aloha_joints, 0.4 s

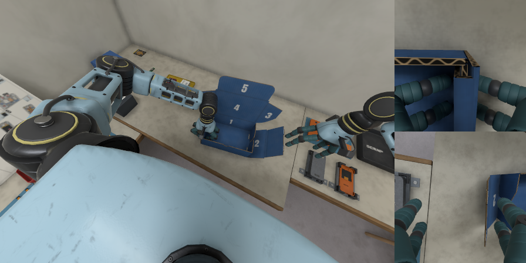R joints 52 51 -49 101 82 -103 -58, 447 -230 149, -14 17 -98, -16 97 19, 100, tips 19 -59 132, 19 57 133, -19 57 133, -19 -57 133. L joints 69 42 -101 107 74 -72 -11, 373 135 -2, -11 -3 -99, -19 98 -1, 19, tips 19 18 109, 19 -18 109, -19 -17 109, -19 18 109. Torso joints 721. Base. Head 29 63. Camera 106 29 602, 40 22 -89, 48 -88 0
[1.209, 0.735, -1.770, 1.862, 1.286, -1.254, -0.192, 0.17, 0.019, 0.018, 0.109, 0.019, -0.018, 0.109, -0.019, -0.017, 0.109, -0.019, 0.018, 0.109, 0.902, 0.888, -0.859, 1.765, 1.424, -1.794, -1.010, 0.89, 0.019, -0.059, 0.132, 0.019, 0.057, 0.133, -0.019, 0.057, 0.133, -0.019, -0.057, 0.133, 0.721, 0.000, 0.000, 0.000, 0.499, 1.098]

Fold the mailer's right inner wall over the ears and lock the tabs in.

[1.198, 0.719, -1.774, 1.831, 1.301, -1.251, -0.211, 0.18, 0.019, 0.017, 0.109, 0.019, -0.017, 0.109, -0.019, -0.035, 0.120, -0.019, 0.018, 0.109, 0.837, 0.921, -0.847, 1.705, 1.437, -1.713, -1.106, 0.82, 0.019, -0.053, 0.131, 0.019, 0.054, 0.131, -0.019, 0.054, 0.131, -0.019, -0.054, 0.131, 0.721, 0.000, 0.000, 0.000, 0.499, 1.097]
